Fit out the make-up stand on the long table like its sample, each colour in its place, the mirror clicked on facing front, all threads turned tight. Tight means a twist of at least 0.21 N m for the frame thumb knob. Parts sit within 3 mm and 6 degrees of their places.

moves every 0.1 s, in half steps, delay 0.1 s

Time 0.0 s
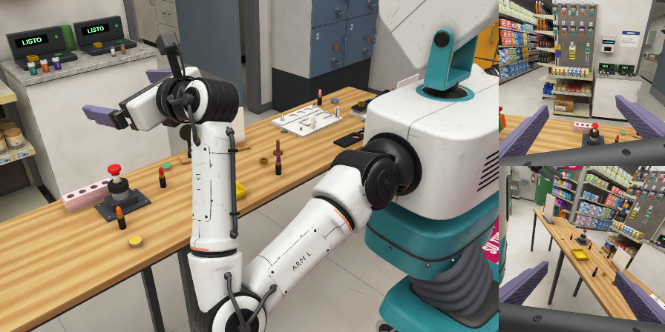C531 R614614514404528495491484598128e693655475 L438569429431519570567480571128e488622347

hold
R500494500 L500496500
R500482500e500482500 L500482500e500482500
R500466500e499466498 L500466500e500464500
R500456500e501456502 L500454500e498454499
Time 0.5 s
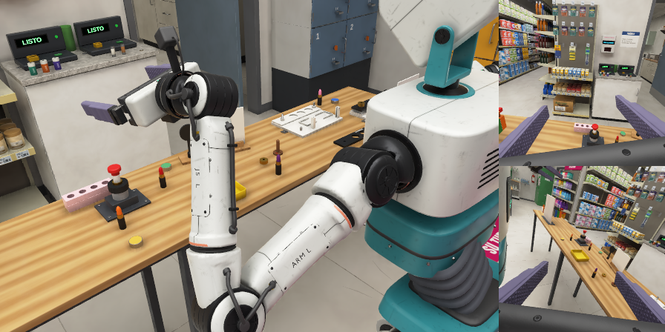C531 R614612514404528495491484598128e693654476 L438567429431519570567480571128e488621347

R500452500e504456507 L500452500e496452501
R500454500e503458505 L500456500e498456501
R500462500e498462499 L500462500e500462500
R500464500e499462498 L500464500e500462500
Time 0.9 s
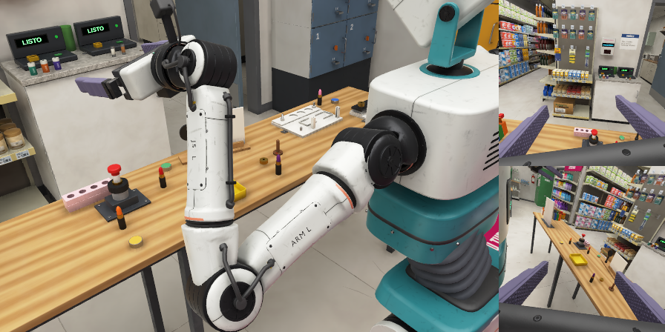C531 R614600514404528495491484598128e694644477 L438556429431519570567480571128e488610347

R500466500e497464495 L500466500e502466499
R500476500e495470488 L500478500e506476500
R500492500 L500492500
hold
